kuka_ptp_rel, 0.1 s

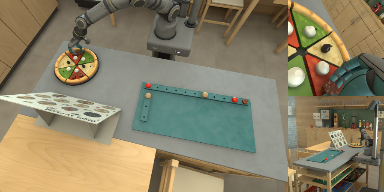R joints 35 46 -35 83 52 26 -34, 364 -496 33, 1 0 -100, 50 -87 1, 21, tips 13 22 105, 18 56 105, 4 56 105. Torso joints 464. Base. Camera 880 64 763, -40 -11 -91, -24 97 -1

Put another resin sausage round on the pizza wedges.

PTP_REL {A1 0.09, A2 0.13, A3 0.08, A4 -0.11, A5 0.04, A6 -0.04, A7 -0.03}
GRIP(5.9)
